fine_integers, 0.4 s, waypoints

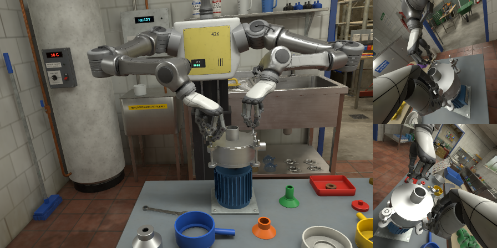R 653 15 282, 0 1 -100, 26 97 0, 10, tips 16 37 134, 25 63 135, 7 62 135, -11 46 61. L 541 160 281, 0 0 -100, -71 71 0, 9, tips 16 -35 134, 26 -62 135, 6 -59 135, -11 -47 60. Base. Camera 1456 42 602, -94 -12 -32, -10 99 -7
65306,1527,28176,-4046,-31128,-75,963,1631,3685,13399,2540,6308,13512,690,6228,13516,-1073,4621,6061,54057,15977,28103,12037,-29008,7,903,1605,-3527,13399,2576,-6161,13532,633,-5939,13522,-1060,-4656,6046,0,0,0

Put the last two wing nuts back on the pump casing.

65356,1374,27867,-4170,-31104,-24,0,1530,5285,12902,2388,5520,13242,660,5473,13138,-1070,4574,6054,54213,16075,27739,12038,-29006,-7,0,1505,-5130,12898,2364,-5408,13229,591,-5247,13187,-1059,-4664,6048,12,5,-2
